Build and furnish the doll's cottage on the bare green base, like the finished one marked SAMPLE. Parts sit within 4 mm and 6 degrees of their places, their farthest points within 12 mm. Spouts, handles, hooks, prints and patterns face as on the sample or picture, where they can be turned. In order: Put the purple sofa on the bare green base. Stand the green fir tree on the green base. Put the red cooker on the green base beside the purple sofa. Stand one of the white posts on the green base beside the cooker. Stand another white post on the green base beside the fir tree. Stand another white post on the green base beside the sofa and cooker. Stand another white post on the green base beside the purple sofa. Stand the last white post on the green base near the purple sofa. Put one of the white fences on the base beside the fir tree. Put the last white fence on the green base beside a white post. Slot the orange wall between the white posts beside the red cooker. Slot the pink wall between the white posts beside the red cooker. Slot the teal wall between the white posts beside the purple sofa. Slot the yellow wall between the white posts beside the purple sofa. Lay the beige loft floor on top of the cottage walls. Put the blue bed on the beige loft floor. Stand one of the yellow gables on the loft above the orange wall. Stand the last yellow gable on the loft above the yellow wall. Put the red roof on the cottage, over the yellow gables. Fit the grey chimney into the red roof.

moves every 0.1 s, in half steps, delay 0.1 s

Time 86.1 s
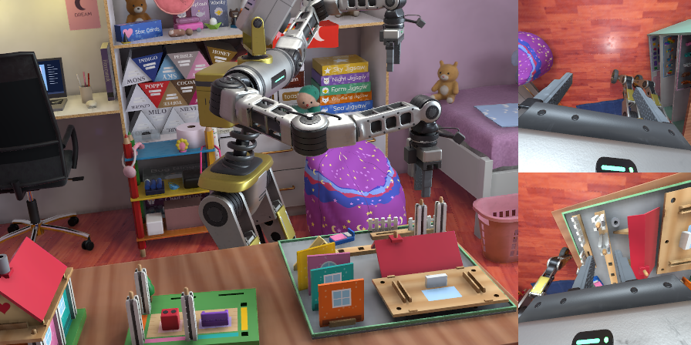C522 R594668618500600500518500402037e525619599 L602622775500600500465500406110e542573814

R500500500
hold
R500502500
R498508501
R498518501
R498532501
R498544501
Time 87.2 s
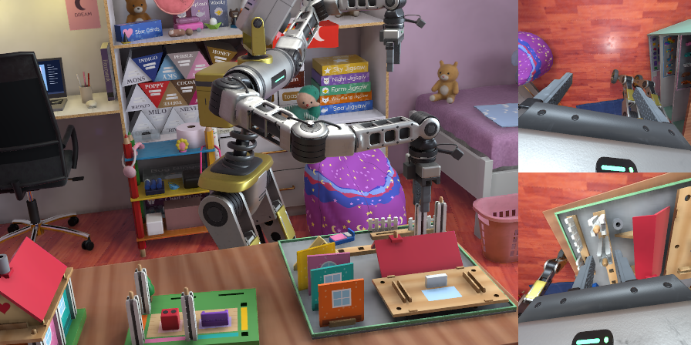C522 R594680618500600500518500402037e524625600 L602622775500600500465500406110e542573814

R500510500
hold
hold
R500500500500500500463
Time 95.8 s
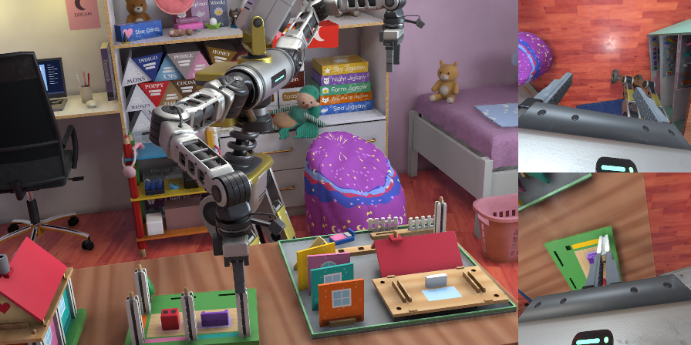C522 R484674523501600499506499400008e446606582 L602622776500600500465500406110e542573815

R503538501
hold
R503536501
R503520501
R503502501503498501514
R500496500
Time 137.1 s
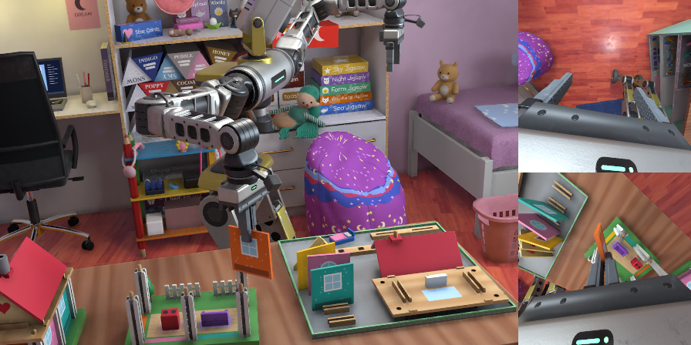C522 R484650534502600498442500419005e435598589 L602622775500600500465500406110e542573814

R417474498500536500500e456484533
R419482497499536498500e458484534
R420488499499538498500e461484534
R418492500500538500500
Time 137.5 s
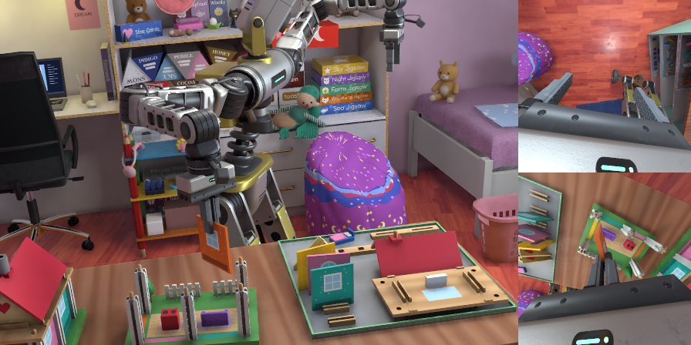C522 R466646534503600497421500439005e426595596 L602622775500600500465500406110e542573814

R417492498498536501500
R417492498498536501500
R415492499498538501500
R417490498499538498500
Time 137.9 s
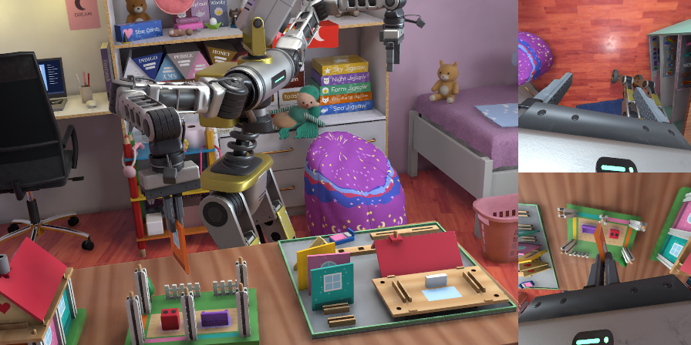C522 R448644534501600495407499463005e419592603 L602622775500600500465500406110e542573814

R420490499499536498500e480500523
R424496499498534501500
R437514499499528503500
R453530499498522501500
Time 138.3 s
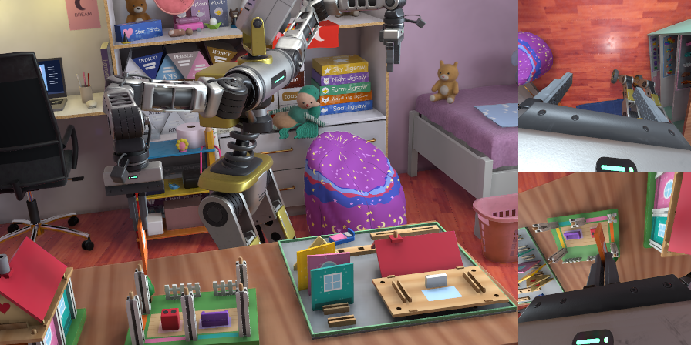C522 R432644534500600494401500488005e416591607 L602622775500600500465500406110e542573814

R473536500500512500500
R491532500500504500500
R500520500
R500510500
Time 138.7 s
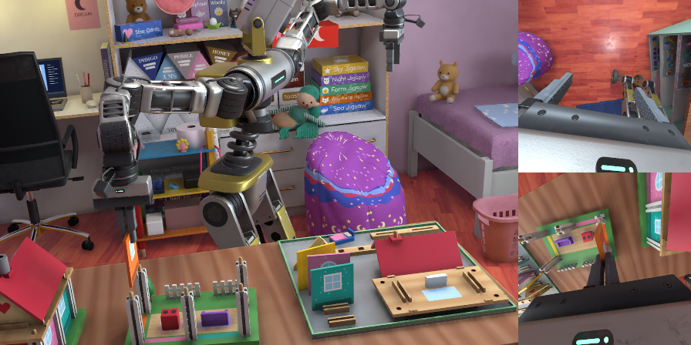C522 R428651534500600494400500493005e415593608 L602622775500600500465500406110e542573814

hold
hold
R502500499
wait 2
R501506502
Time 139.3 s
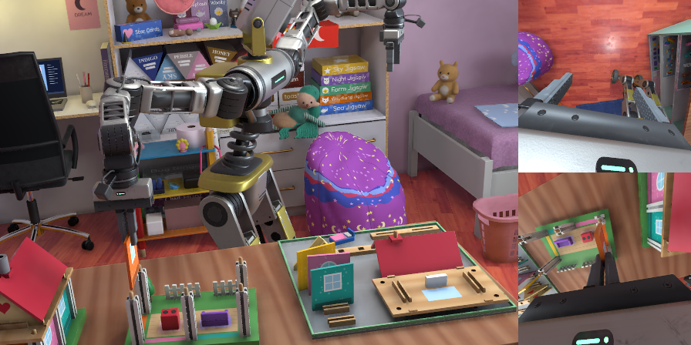C522 R428651533500600494400500493005e415593608 L602622775500600500465500406110e542573814

R501512502500502500500
R500514500
R500512500
R501508502
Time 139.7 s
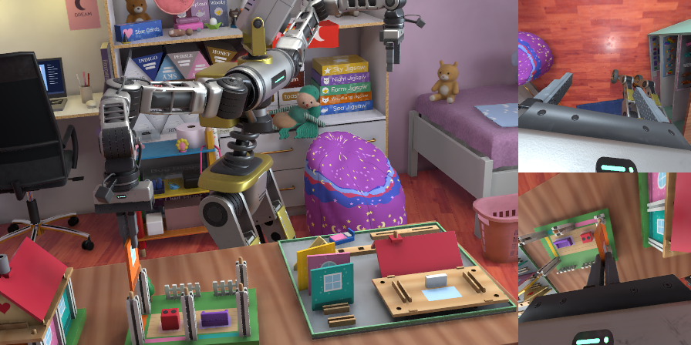C522 R428654534500600494400500494005e415594608 L602622775500600500465500406110e542573814

hold
R500504500504500500500
R500506496506500499500
R500506496504500500500
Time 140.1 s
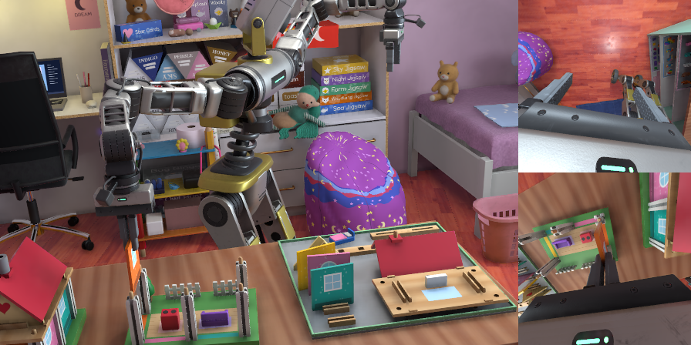C522 R428655534500600496400500494005e416595606 L602622775500600500465500406110e542573814

R500502500503500501500
hold
hold
R500512496503500501500
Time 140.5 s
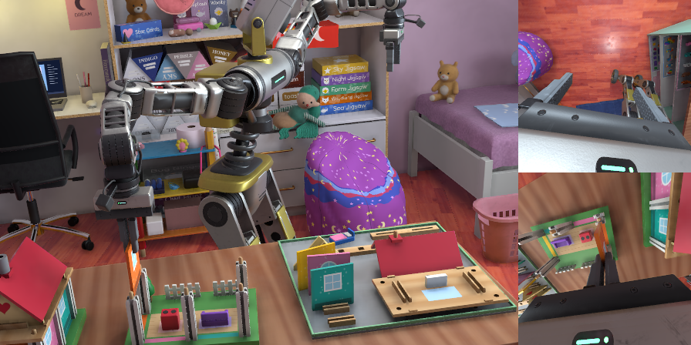C522 R429656533500600498400500494005e416595606 L602622775500600500465500406110e542573814

R499528494504500500500
R500544496
R500556500e499526494
R500564500500500500500
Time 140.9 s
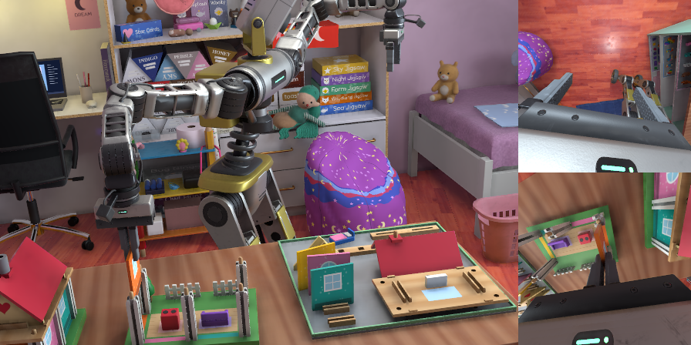C522 R428663533500600500400500494005e417598603 L602622775500600500465500406110e542573814

R500568500
R500562500
R502552499
R502536499
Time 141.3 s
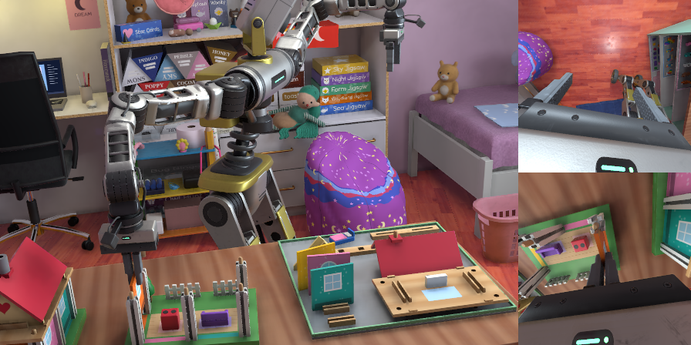C522 R428677533500600500400500494005e419603601 L602622775500600500465500406110e542573814

R500522500
R501510502
hold
hold
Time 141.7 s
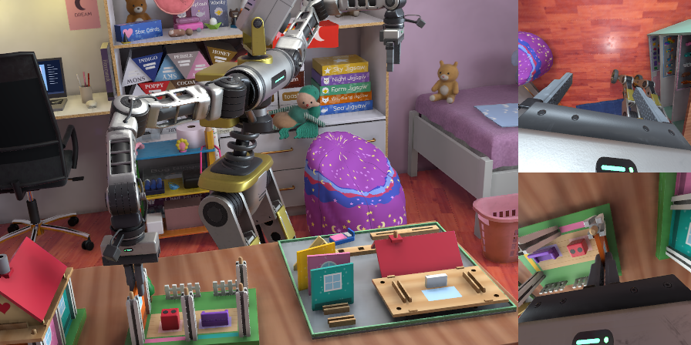C522 R428681533500600500400500494005e419603601 L602622775500600500465500406110e542573814

R500500500500500500500
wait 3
R500500500500500500515
hold
hold
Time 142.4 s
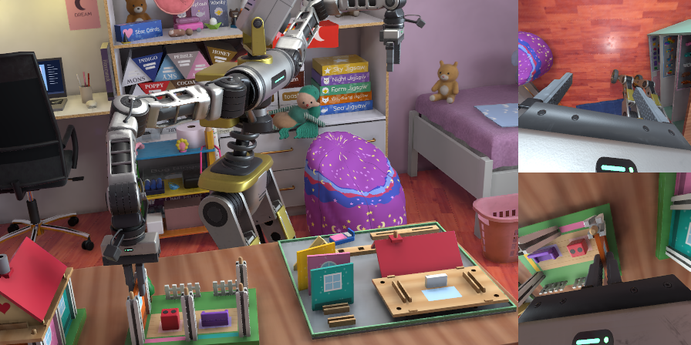C522 R428681533500600500400500494020e419603601 L602622775500600500465500406110e542573814

hold
hold
R500486500
R500468500
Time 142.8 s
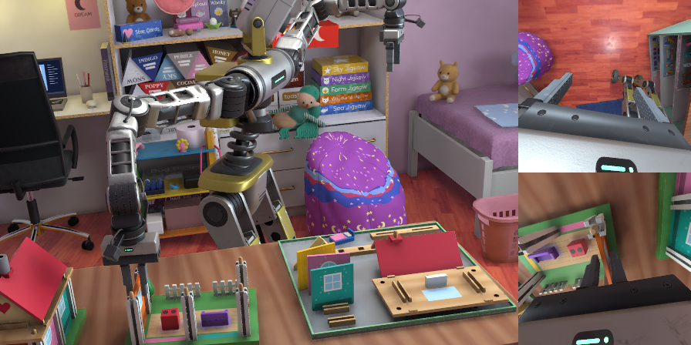C522 R429680533500600500400500494020e419603601 L602622775500600500465500406110e542573814

R508446503500496500500
R519430506502492499500
R543444515502482499500
R570472521500468500500e495488509
